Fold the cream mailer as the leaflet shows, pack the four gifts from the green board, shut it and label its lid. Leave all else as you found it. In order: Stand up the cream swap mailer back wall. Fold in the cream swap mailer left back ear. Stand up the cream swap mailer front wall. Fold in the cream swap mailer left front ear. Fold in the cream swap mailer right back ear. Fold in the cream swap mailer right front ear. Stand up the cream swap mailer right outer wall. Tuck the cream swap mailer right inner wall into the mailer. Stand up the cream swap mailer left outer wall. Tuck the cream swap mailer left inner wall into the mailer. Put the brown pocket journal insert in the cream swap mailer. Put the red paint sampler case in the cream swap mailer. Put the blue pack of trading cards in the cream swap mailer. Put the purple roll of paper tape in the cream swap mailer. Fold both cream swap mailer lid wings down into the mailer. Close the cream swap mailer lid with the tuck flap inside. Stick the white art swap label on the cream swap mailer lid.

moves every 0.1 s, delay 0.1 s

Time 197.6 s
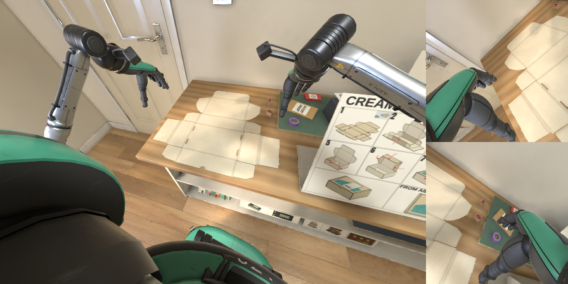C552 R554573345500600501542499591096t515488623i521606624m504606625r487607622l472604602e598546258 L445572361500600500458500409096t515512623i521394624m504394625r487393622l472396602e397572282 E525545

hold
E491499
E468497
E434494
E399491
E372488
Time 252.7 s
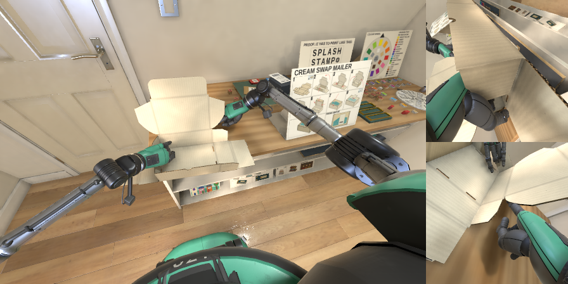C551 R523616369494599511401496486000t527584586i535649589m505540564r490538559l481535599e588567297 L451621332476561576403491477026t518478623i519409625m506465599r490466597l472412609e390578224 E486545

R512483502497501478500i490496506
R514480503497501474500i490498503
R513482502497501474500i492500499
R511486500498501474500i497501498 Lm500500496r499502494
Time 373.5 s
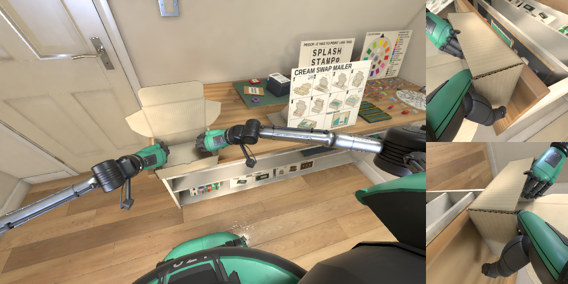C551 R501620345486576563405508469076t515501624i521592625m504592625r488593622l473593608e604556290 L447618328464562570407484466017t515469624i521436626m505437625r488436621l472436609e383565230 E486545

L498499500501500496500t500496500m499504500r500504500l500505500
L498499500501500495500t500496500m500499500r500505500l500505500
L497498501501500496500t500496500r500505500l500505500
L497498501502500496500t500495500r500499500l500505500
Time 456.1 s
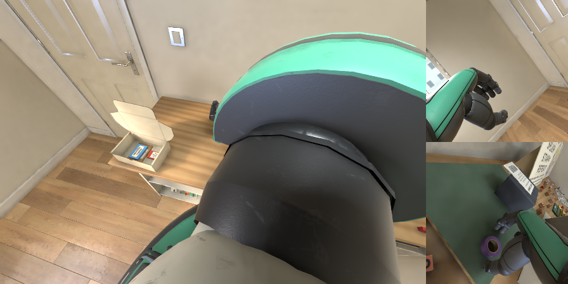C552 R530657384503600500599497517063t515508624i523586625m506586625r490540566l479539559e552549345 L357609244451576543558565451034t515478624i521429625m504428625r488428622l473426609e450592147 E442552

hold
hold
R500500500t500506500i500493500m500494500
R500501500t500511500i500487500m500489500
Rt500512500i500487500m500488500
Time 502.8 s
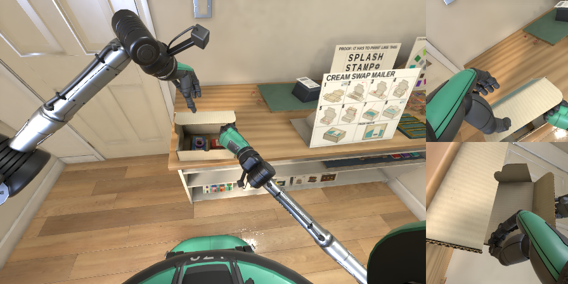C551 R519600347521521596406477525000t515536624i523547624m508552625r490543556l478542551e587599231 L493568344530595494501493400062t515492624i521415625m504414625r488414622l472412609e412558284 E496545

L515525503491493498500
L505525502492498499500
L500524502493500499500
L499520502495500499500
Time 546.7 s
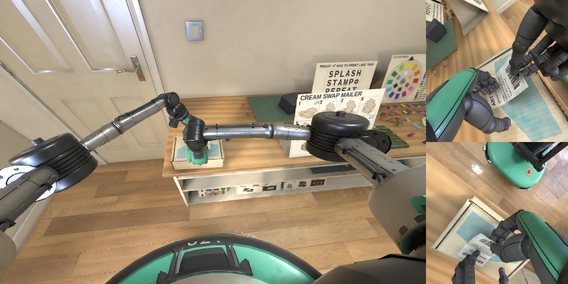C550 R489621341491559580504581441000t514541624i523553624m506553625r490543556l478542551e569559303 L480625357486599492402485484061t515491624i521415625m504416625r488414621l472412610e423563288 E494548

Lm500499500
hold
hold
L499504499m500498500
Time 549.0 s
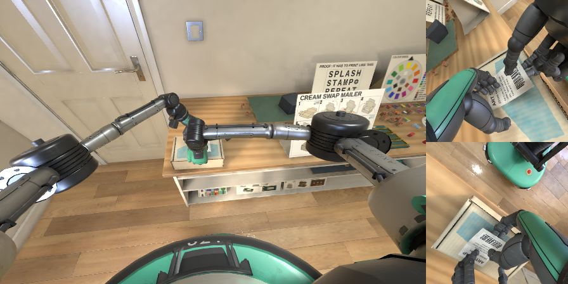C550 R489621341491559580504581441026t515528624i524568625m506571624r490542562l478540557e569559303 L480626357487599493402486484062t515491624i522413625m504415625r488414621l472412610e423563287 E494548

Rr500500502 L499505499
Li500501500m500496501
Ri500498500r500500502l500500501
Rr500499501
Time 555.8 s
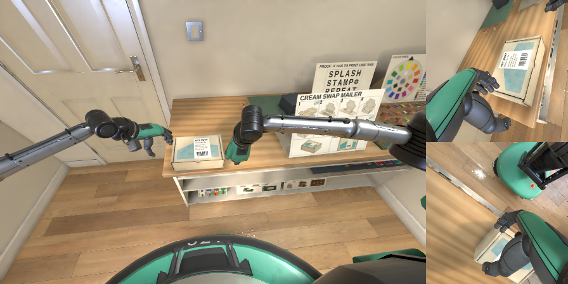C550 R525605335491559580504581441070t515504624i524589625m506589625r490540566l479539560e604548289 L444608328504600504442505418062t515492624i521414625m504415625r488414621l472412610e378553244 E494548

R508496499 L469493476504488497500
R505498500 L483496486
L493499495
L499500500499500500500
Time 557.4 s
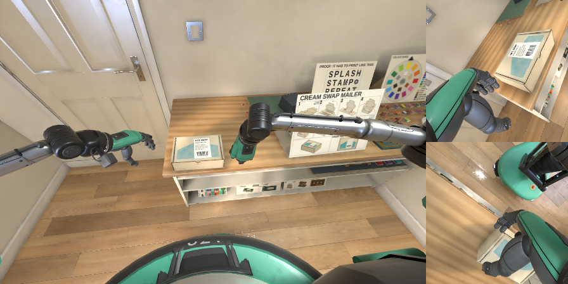C550 R527604334491559580504581441070t515504624i524589625m506589625r490540566l479539560e606547288 L438606323505600507449508414062t515492624i521414625m504415625r488414621l472412610e374545233 E494548

done
